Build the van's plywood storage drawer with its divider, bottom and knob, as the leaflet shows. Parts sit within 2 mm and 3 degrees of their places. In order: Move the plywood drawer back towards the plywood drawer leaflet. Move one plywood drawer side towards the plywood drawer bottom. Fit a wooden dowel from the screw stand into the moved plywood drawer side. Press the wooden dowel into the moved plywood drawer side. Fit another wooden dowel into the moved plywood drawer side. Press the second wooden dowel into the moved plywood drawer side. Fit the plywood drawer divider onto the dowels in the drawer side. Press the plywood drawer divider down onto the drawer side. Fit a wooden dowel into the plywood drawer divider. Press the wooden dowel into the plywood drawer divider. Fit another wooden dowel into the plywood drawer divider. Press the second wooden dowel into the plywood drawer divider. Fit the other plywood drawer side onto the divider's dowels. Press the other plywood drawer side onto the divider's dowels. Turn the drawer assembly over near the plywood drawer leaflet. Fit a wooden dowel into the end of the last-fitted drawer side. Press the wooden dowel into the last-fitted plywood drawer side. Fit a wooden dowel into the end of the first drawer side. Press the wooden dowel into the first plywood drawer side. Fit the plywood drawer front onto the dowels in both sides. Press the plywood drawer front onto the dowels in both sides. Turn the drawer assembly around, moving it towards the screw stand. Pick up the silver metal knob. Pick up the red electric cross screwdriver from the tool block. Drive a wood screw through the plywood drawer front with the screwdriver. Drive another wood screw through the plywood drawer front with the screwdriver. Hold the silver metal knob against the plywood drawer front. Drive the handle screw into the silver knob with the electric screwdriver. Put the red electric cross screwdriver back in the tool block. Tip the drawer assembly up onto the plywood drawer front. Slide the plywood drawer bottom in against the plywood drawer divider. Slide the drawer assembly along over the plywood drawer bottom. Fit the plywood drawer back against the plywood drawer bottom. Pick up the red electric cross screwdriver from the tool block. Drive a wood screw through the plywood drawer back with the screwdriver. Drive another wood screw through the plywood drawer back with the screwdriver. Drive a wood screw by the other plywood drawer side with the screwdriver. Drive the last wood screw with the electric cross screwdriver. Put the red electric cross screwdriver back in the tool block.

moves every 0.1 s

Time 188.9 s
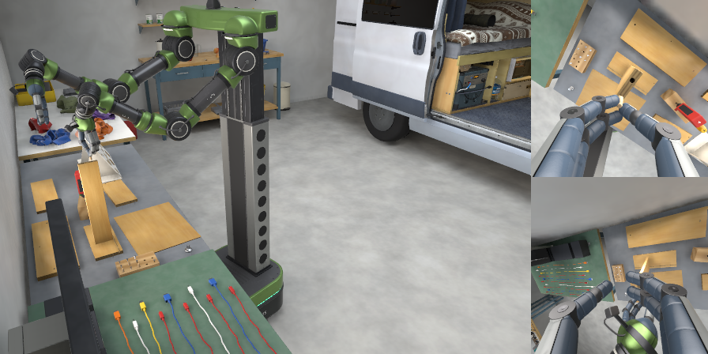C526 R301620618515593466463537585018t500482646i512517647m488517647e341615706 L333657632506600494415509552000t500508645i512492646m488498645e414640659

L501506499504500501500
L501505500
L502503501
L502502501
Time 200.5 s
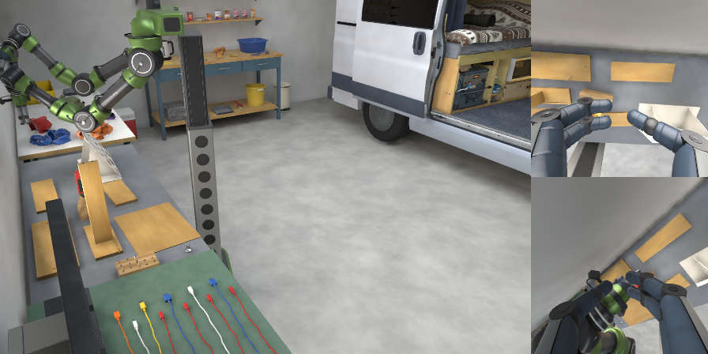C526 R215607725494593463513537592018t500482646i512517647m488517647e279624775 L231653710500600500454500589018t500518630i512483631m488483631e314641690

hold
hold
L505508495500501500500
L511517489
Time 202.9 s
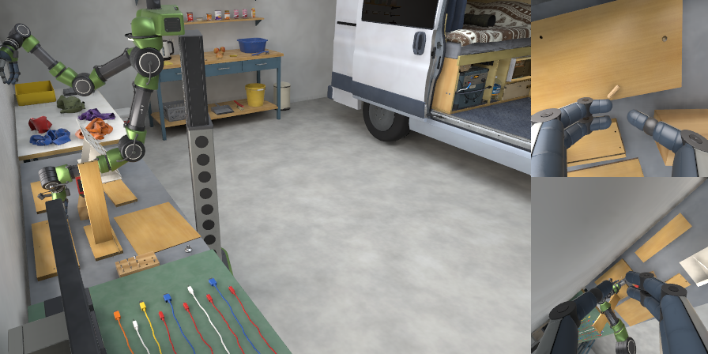C526 R215607725494593463513537592018t500482646i512517647m488517647e279624775 L280745655500600500479500598018t500518630i512483631m488483631e360669674

L508512492
L504505497
L502501499
hold
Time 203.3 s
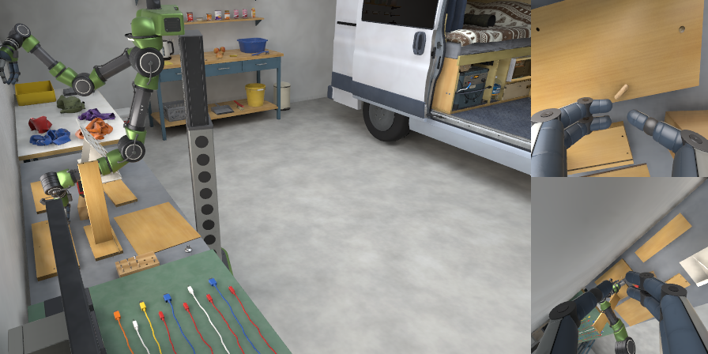C526 R215607725494593463513537592018t500482646i512517647m488517647e279624775 L282748652500600500480500598018t500518630i512483631m488483631e360669673

hold
L500508499499501500500
L499516498499502500500
L499518499
L500514499
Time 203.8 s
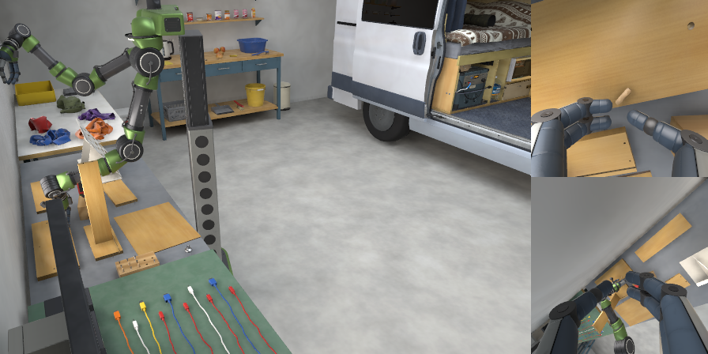C526 R215607725494593463513537592018t500482646i512517647m488517647e279624775 L281753652500600500482500598018t500518630i512483631m488483631e358668672

L501511500
L501509500
L501509501
L501509501
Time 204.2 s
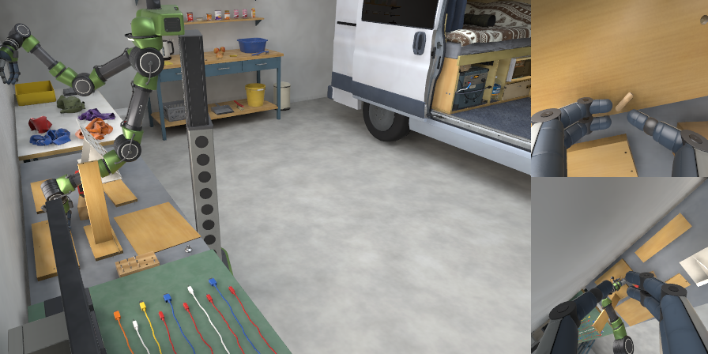C526 R215607725494593463513537592018t500482646i512517647m488517647e279624775 L281757652500600500482500598018t500518630i512483631m488483631e356668671

hold
hold
hold
hold
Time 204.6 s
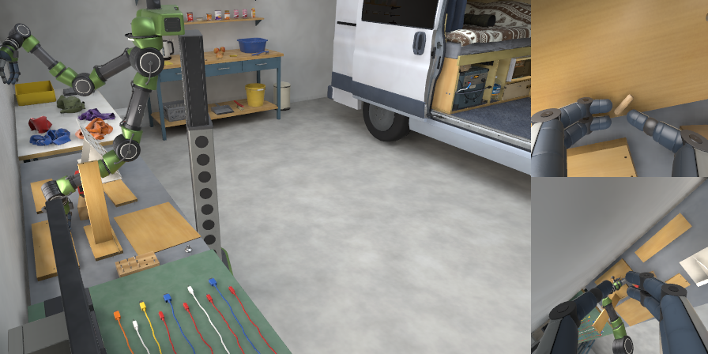C526 R215607725494593463513537592018t500482646i512517647m488517647e279624775 L281758652500600500482500598017t500517629i512483631m488483631e355668671

Lt500501501
Lt500496501i500505500m500505500
hold
Lt500495500i500505500m500505500
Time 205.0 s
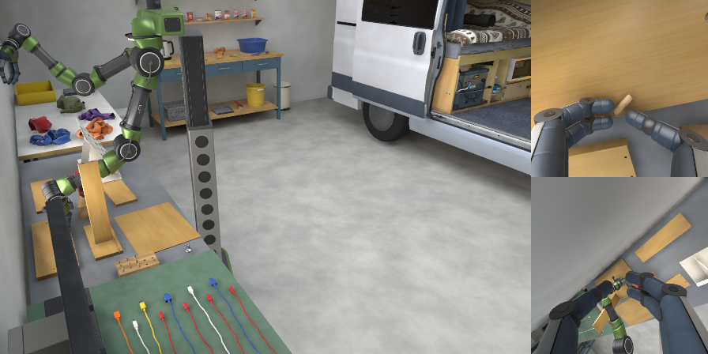C526 R215607725494593463513537592018t500482646i512517647m488517647e279624775 L281758652500600500482500598011t500515629i512486631m488486631e355668671

Lt500495500i500505500m500505500
Lt500495500i500505500m500505500
Lt500496501i500505500m500505500
Lt500496501i500505500m500505500
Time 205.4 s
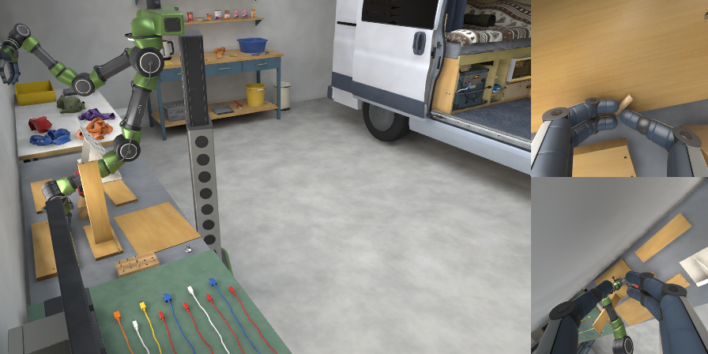C526 R215607725494593463513537592018t500482646i512517647m488517647e279624775 L281758652500600500482500598000t500509629i512491631m488492631e355668671

L501500500t500501500i500501499m500501499
Lt500499498i500502498m500501498
Lt500498498
Li500503498m500501499
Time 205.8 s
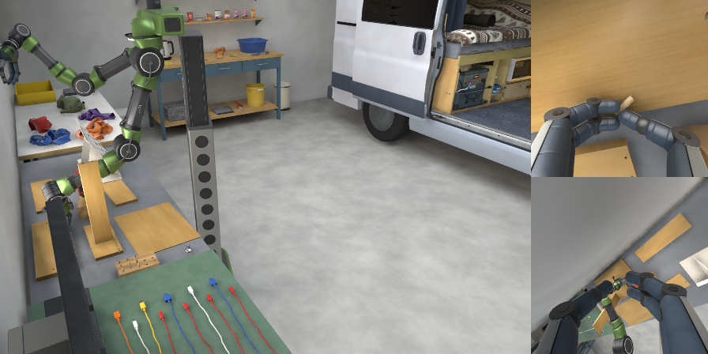C526 R215607725494593463513537592018t500482646i512517647m488517647e279624775 L281758652500600500482500598000t500508628i512492631m488494629e355668671

Lm500501500
L501498500
L501494501
L501490501
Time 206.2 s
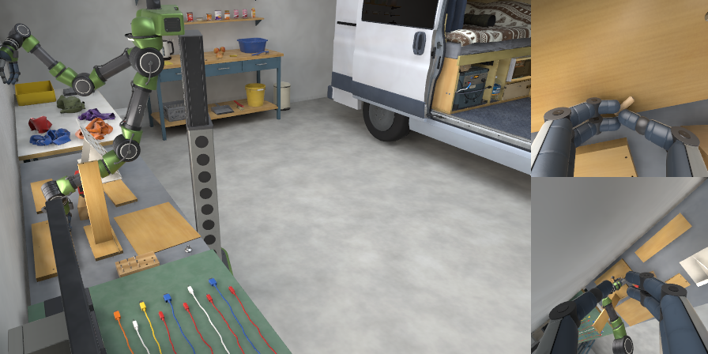C526 R215607725494593463513537592018t500482646i512517647m488517647e279624775 L281758652500600500482500598000t500507628i512492631m488495629e356668671

L501487501
L501485500
L501482500
L501482500
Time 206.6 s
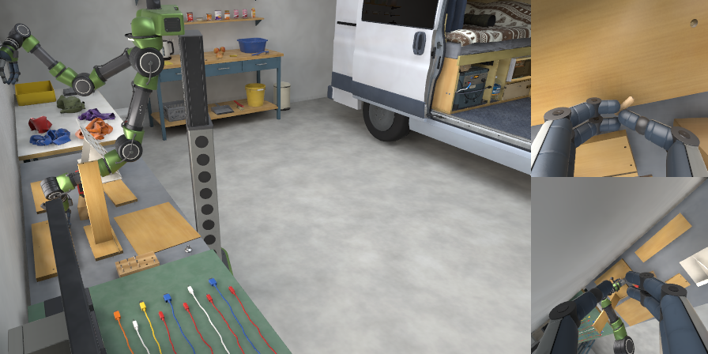C526 R215607725494593463513537592018t500482646i512517647m488517647e279624775 L281754652500600500482500598000t500507628i512492631m488495629e358669672

L501487501
L501493501
hold
hold
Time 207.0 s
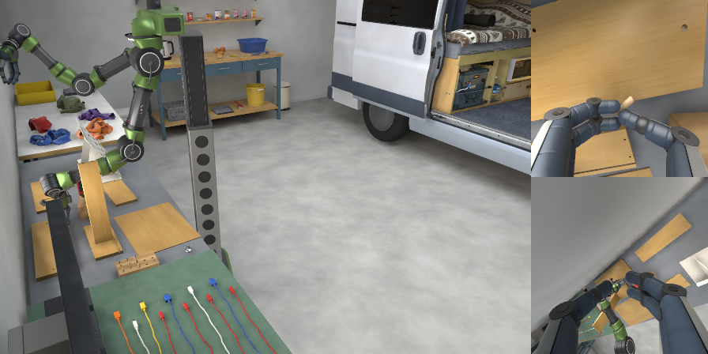C526 R215607725494593463513537592018t500482646i512517647m488517647e279624775 L281750652500600500482500598000t500507628i512492631m488495629e359669673

hold
hold
Rt500501500i500499500m500499500 L499490504501502503500
L497479509501503506500
L494465515502506511500
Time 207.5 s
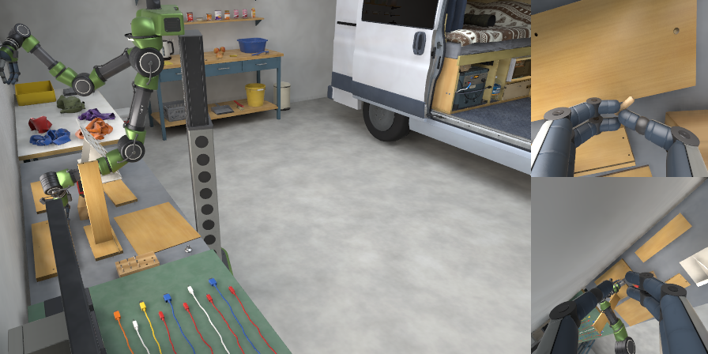C526 R215607725494593463513537592017t500483646i512516647m488516647e279624775 L281747653497600500484499599000t500507628i512492631m488495629e360669674

L492454520503507514500
L490445525504509517500
L489440527505510519500
L488437528505511520500
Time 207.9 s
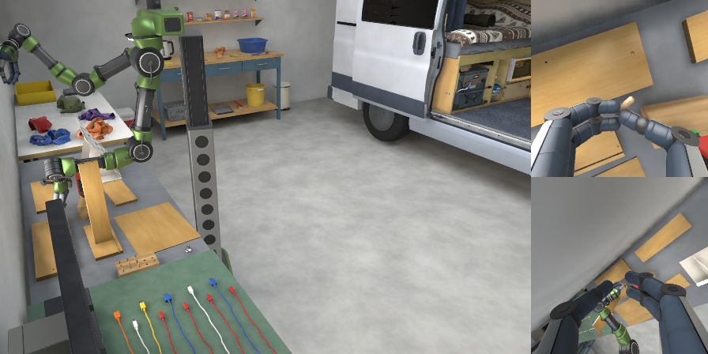C526 R215607725494593463513537592016t500483646i512516647m488516647e279624775 L277732659481598504492494600000t500507628i512492631m488495629e368672678

L487436528505511520500
L488436529505511520500
L488436529505511520500
L488436528505511521500
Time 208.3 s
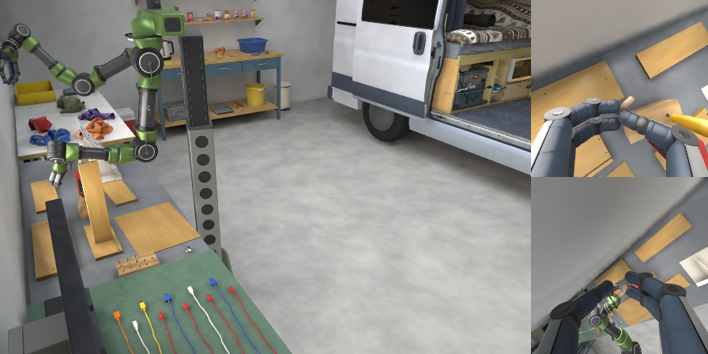C526 R215607725494593463513537592016t500483646i512516647m488516647e279624775 L272706671457589515510488599000t500507628i512492631m488495629e372673680

L487437528505511520500
L488442525504510519500
L490450522504509516500
L493462517503507512500
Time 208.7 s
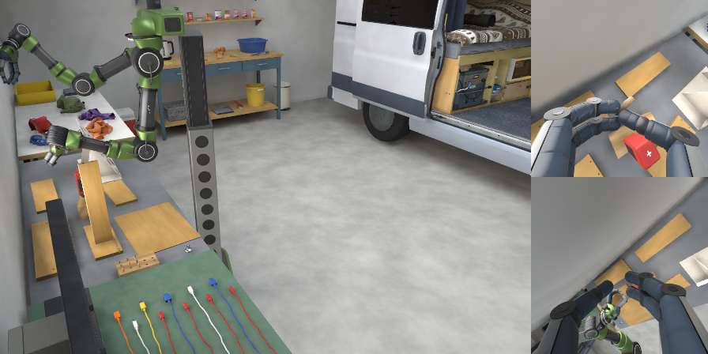C526 R215607725494593463513537592016t500483646i512516647m488516647e279624775 L267686680440576525525488596000t500507628i512492631m488495629e372673681

L495473512502505509500
L497485507
L499492503t500499501i500504498
L501497501501500501500
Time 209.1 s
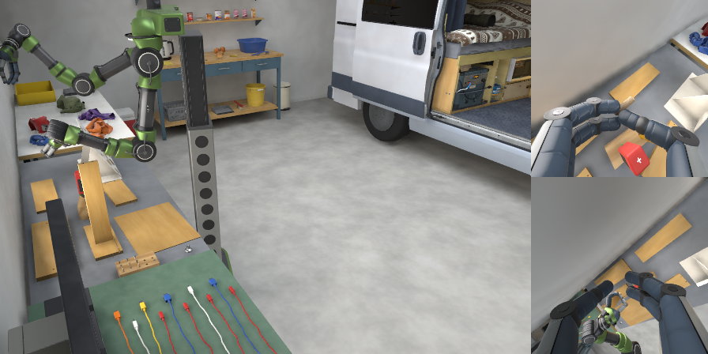C526 R215607725494593463513537592016t500483646i512516647m488516647e279624775 L265678683436571529530488595000t500507628i512492631m488495629e370672680

hold
hold
hold
hold
hold
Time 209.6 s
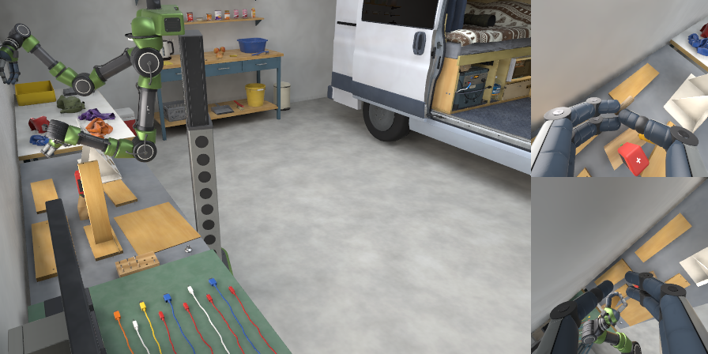C526 R215607725494593463513537592016t500483646i512516647m488516647e279624775 L265678683435570529530487595000t500508629i512492631m488495629e371672680

B494499500
B485499500
B473498500
B463497500
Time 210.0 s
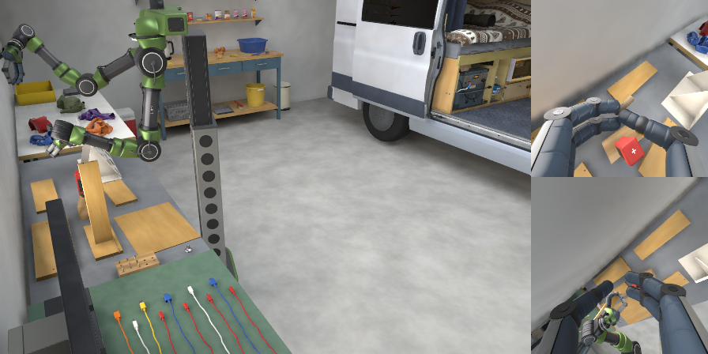C526 R219608726495593463514537592016t500483646i512516647m488516647e285624777 L270679685436571530530487595000t500508629i512492631m488495629e377672682

L506497502 B454496500
B447495500
B441494499
B437494499
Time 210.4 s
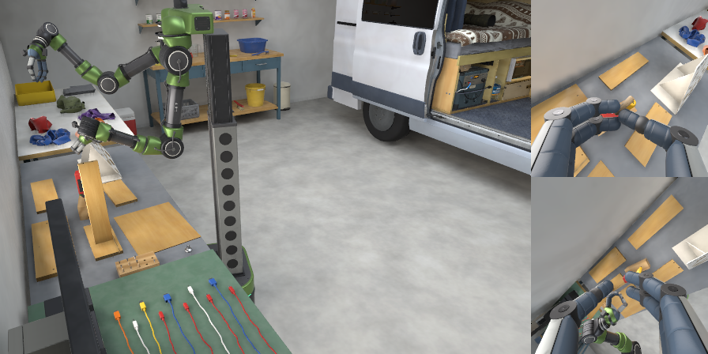C526 R243607734494593463513537592016t500483646i512516647m488516647e307624784 L293678692435570530530487595000t500508629i512492631m488495629e399672690

B435495500
B435495500
B437494500
B440494500
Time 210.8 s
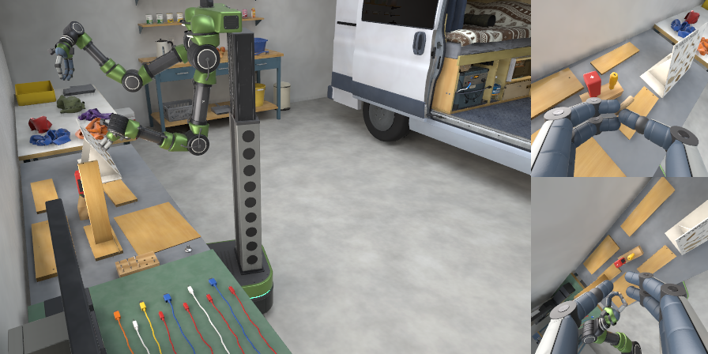C526 R273607744494593463514537592016t500483646i512516647m488516647e334624793 L323678702435570530530487595000t500508629i512492631m488495629e425672698

B445495500
B452496499
B460497500
B470497500
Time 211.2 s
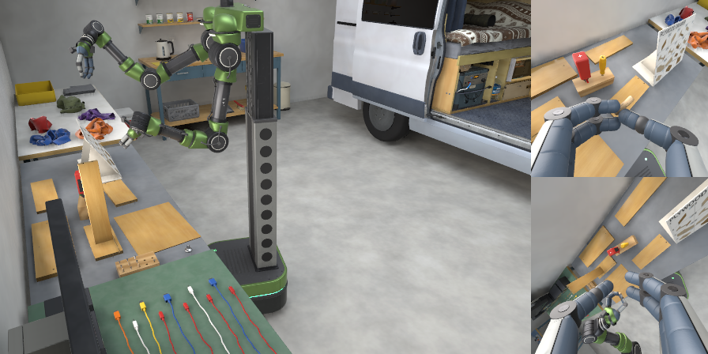C526 R292607751494593463514537592016t500483646i512516647m488516647e355623800 L342678709435570529530488595000t500508629i512492631m488495629e446672705

B481498500
B491499500
hold
hold
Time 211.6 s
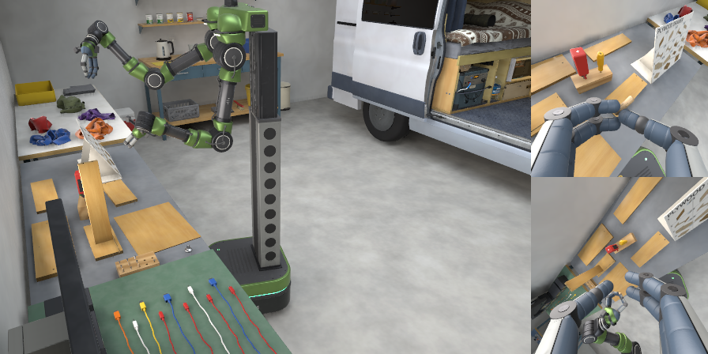C526 R295607751494593463514537592016t500483646i512516647m488516647e360623802 L345679710436571530530487595000t500508629i512492631m488495629e451672707

hold
hold
hold
R510507500500497503500 L503509506500501507500
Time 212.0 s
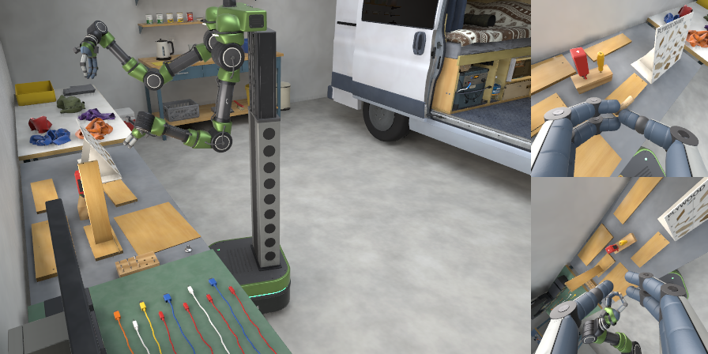C526 R295607751494593463513537592016t500483646i512516647m488516647e360624802 L345678710435570530530488595000t500508629i512492631m488495629e451672707

R514520497499494505500 L502522511501501513500
R521538494499490508500 L502537517501502522500
R528549492498488511500 L502546521502503528500
R535558491498485514500 L503552524502504532500
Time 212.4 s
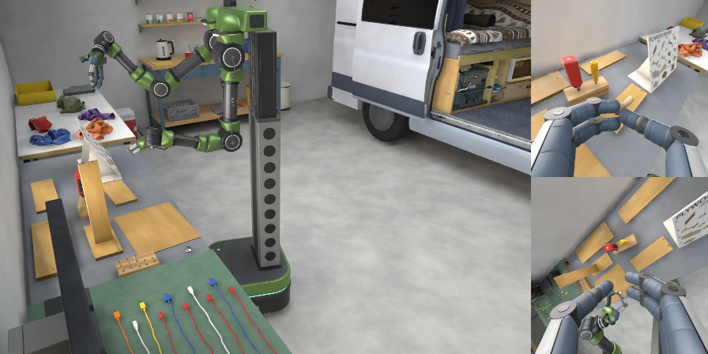C526 R301618749490592461501539592016t500483646i512516647m488516647e367635802 L345689715422554532534493594000t500508629i512492631m488495629e462674711

R539562491498483515500 L504554525502503533500
R541564490498482516500 L505553525501503533500
R540566490498482515500 L504550523501502531500
R539566490498482515500 L503541518500502526500
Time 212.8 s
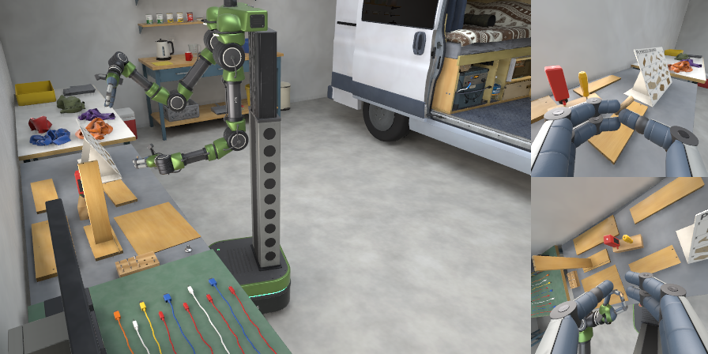C526 R316643746480587455471538588016t500483646i512516647m488516647e385653804 L346709724408516537538507592000t500508629i512492631m488495629e469674714

R539567490498482515500 L502530514500501519500
R540566490498482516500 L501517508500501511500
R540566490498483516500
R540565490498483516500
